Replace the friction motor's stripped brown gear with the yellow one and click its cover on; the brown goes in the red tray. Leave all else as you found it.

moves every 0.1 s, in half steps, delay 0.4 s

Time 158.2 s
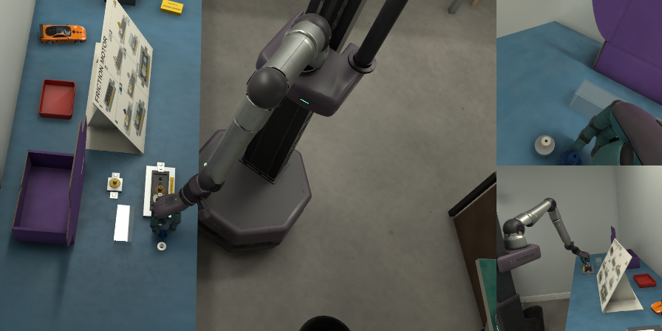C559 R523924426498595469401495489009t515530624i515564625m507544571r490540565l479539559e573795470

R486466615500508500500
R484484634500510500500
R485494636499510498500
R489504612497508499500
R493516583497506499500
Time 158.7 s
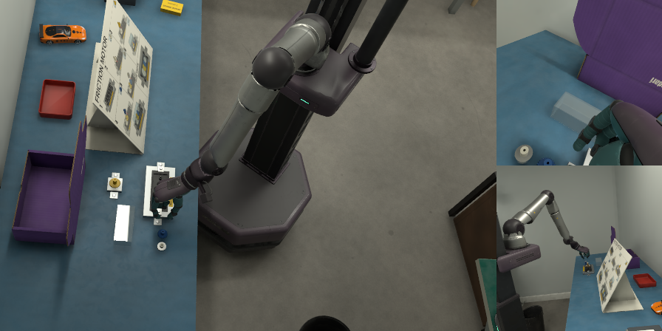C559 R521911437497595469401494492009t515530624i515564625m507544574r490540566l479539559e571782478

R496516548
R499510525500502500500
hold
hold
hold
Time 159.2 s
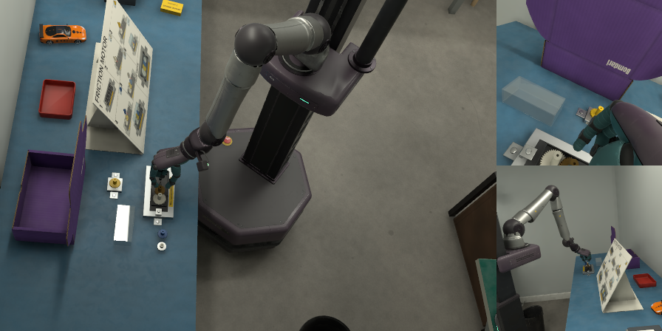C559 R519912458496595468400495497009t515530624i515564625m507544574r490540566l479539559e560780489

hold
R497508495
R498518490
R498524490
R497526495
R499520498
